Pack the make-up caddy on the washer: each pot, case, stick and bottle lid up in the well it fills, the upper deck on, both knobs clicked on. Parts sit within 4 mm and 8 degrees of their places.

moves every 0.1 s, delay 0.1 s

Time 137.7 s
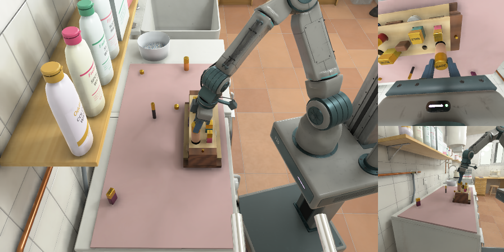C548 R503715439474597500497499400032e580611482

R500505500
R501505500
R501505500
R500505500
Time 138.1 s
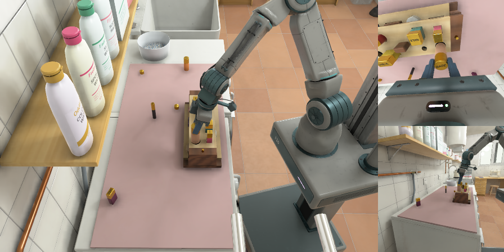C548 R503717439475597500496500400032e578612482

R500505500
R500505500
R500505500
R500506500
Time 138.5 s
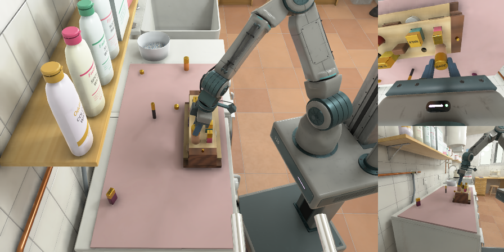C548 R503719439474597500496499400032e577612482

R500505500
R500504500
hold
hold
